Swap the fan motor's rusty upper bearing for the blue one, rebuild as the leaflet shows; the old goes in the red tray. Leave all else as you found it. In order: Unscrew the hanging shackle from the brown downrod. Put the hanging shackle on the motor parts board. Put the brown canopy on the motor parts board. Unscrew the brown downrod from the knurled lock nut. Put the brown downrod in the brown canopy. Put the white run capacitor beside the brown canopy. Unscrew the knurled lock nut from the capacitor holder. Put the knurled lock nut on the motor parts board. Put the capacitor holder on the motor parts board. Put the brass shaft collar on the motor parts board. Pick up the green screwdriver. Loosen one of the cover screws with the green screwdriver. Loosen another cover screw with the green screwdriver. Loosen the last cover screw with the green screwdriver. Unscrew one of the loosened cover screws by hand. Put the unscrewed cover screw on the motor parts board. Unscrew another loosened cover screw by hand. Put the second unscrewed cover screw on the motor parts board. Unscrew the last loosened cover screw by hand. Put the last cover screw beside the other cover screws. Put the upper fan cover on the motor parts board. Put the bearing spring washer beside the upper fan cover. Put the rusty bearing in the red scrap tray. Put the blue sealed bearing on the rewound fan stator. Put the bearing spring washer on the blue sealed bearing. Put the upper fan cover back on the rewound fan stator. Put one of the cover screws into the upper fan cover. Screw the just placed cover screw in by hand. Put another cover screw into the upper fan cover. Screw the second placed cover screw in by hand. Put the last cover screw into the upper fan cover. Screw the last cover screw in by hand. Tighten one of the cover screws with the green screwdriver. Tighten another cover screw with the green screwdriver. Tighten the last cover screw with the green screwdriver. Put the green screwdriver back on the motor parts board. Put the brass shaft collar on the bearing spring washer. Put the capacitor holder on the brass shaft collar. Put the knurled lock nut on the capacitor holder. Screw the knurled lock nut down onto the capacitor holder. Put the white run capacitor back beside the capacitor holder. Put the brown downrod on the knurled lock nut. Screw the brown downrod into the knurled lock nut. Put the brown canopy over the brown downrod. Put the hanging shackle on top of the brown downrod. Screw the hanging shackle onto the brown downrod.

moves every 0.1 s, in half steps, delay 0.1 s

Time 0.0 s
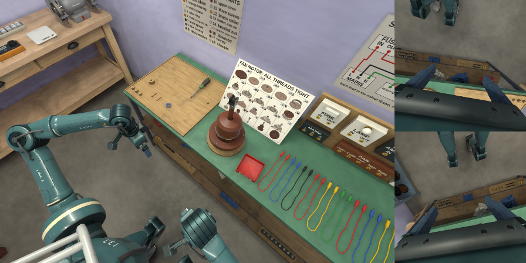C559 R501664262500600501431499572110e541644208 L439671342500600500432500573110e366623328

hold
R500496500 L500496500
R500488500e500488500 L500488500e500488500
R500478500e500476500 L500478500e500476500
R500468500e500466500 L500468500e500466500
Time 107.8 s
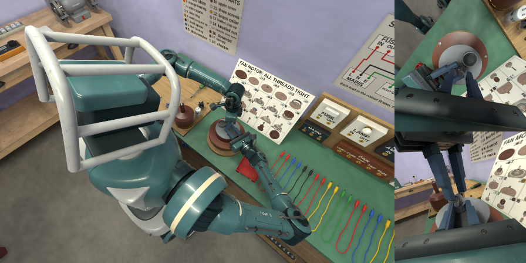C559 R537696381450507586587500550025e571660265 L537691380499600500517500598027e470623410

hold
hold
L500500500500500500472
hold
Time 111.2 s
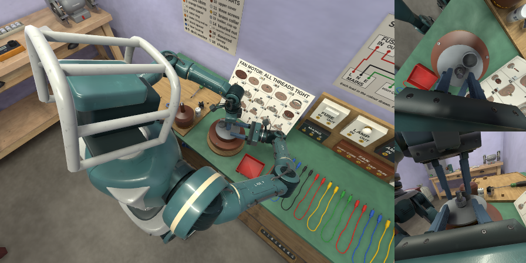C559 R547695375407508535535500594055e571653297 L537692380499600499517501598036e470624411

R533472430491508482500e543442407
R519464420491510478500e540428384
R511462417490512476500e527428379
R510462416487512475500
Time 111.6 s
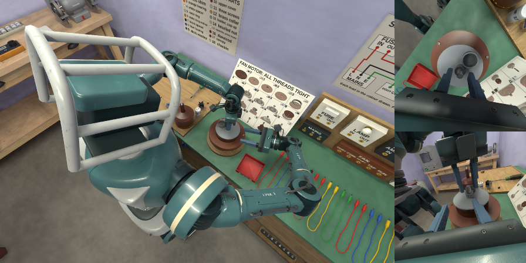C559 R553688359412525541542501591055e579640274 L537692380499600499517501598036e470624411

R509460414487512475500
R510460413487512475500
R510464420488510477500
R507472437491508482500
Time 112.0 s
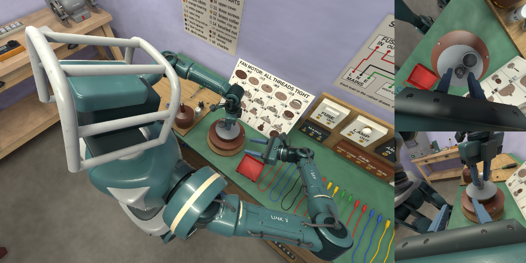C559 R555681343421542545550501587055e576628249 L537692380499600499517501598036e470624411

R505482459493504488500
R503492480
R502496495499500498500
hold
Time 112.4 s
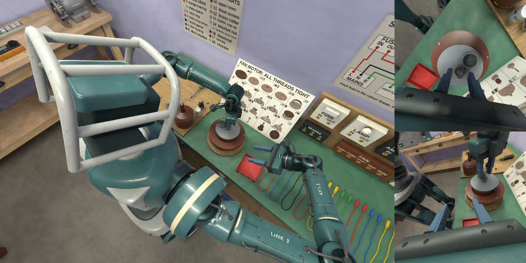C559 R556677335427550546553500585055e573626242 L537692380499600499517501598036e470624411

R500500500
hold
hold
L500500500500488500500
L500500500500472500500
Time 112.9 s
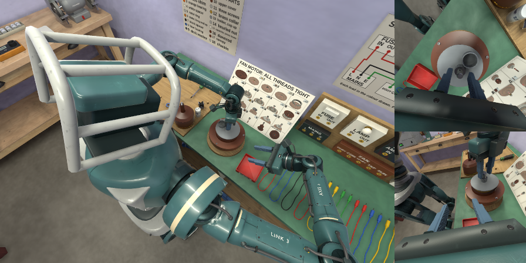C559 R556677335427550546553500585055e573626242 L537692380499600500516501599036e470624411

L500500500500450500500
L500502500500434500500
L500502500500426500500
L500502500500424500500
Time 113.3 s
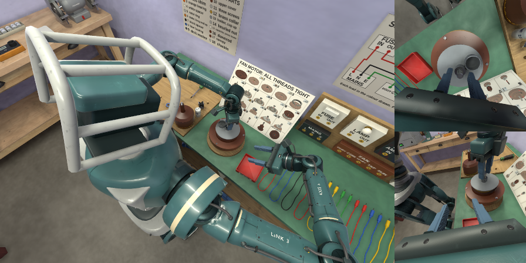C559 R556677335427550546553500585055e573626242 L537692380500600499477500597036e470624411

L500502500500422500500
L500500500501422502500
L500500500501422502500e504494498
L500500500500422500500
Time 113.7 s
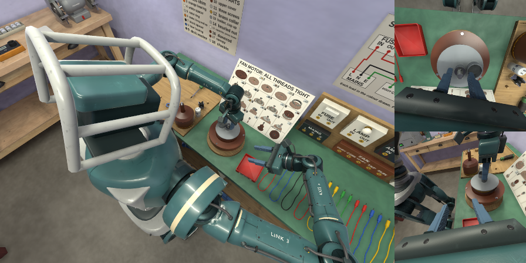C559 R556677335427550546553500585055e573626243 L537692380499600500427500569036e470623410

L500502500500422500500
L500504500500424500500
L500502500500424500500
L500502500500424500500
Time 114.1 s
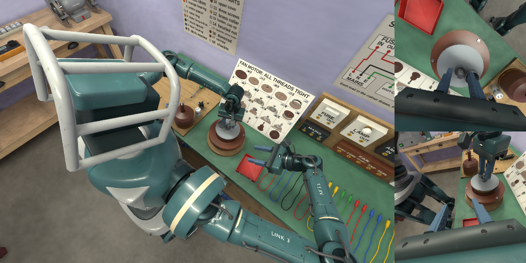C559 R556678335427550546553500585055e574625243 L537692380499600499402500518036e470623410

Re502500499 L500502500500424500500e502490499
L500502500500426500500
L500508500502440499500
L500518500500458500500
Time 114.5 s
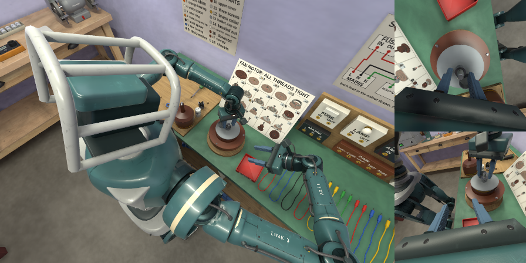C559 R556677335427550546553500585055e574625243 L537693380500600499407500464036e470622410

L499522498500478500500
L500518500
L500510500
L500504500500500500500
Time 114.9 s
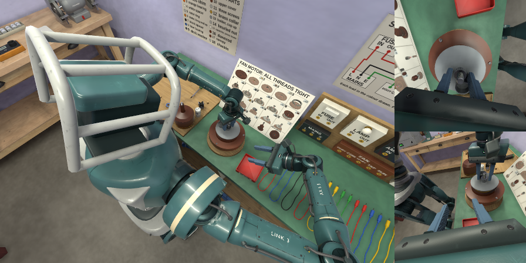C559 R556677335427550546553500585055e574625243 L537697380500600500413500451036e470624410

hold
L500500500500500500483
hold
hold
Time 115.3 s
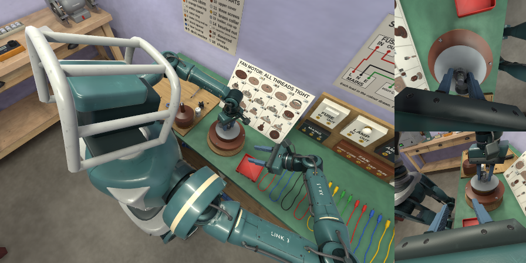C559 R556677335427550546553500585055e574625243 L537697380500600500413500451026e470624410

hold
L500500500500492500500
L500500500500456500500
L500500500500418500490
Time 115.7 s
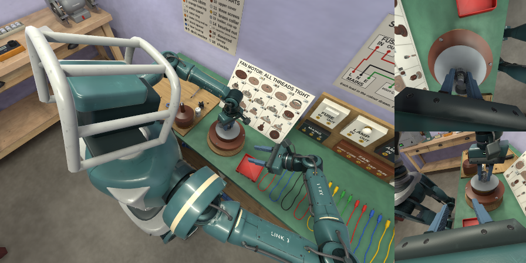C559 R556677335427550546553500585055e574625243 L537697380500600500426500433026e470624410

L500500500500398500500
L500500500500396500500
L500500500501394502500
L500500500501396502500
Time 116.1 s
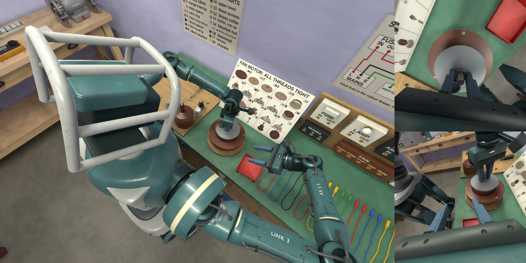C559 R556677335427550546553500585055e574625243 L537697380500600500484500401025e471623410

L500500500500394500500
L500500500500394500500
L500500500500394500500e504490498
Re499502498 L500500500501396502500
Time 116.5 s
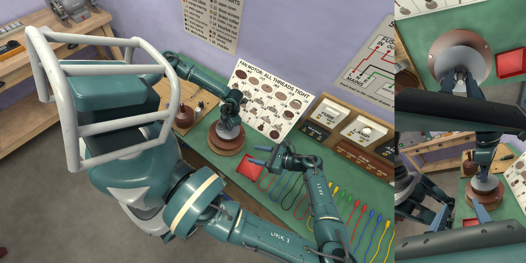C559 R556677335426550546553500585055e574625243 L537697380500600499566500425025e471622410

L500500500501396502500e503490496
L500500500501394502500
L500500500500394500500
L498500501500394500500
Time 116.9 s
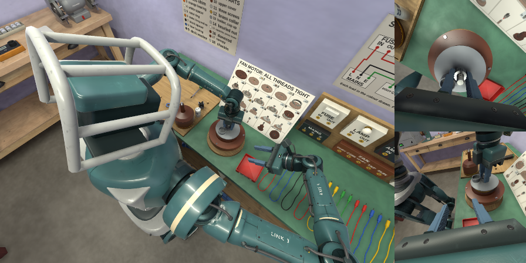C559 R556677335427550546553500585055e573626243 L537697380500600500599500483025e471621409

L498500501500394500500
L500500500501396502500
L500500500501394502500
L498500501501402502500
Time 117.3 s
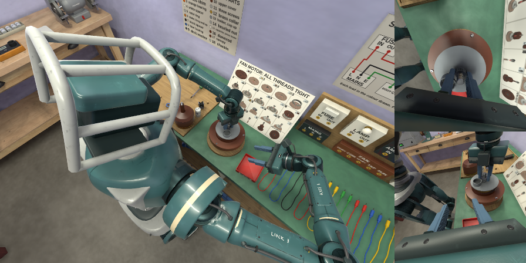C559 R556677335427550546553500585055e573626243 L537697380500600500576500565025e472619409

L498500501500438500500
hold
hold
hold
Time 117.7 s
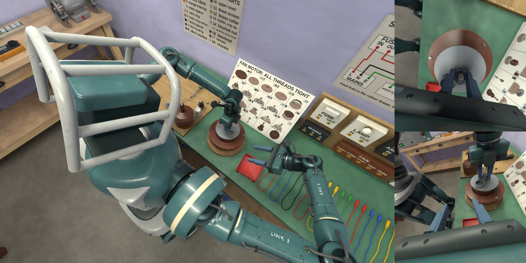C559 R556677335427550546553500585055e573626243 L537697380500600500563500578025e471619409

L500500500501544502515
L500500500501590502510
L500498500498608501500
L501500502498610501500
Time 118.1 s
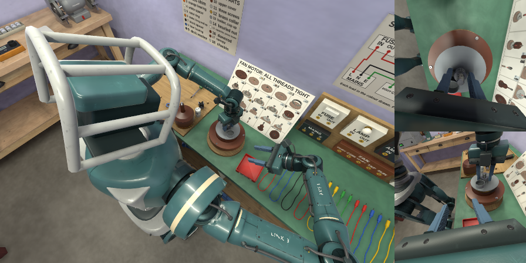C559 R556677335427550546553500585055e573626243 L537697380500600500593501536035e471620409

L500500500500610500500
L499500498499610498500
L500500500499608498500
L500500500500608500500
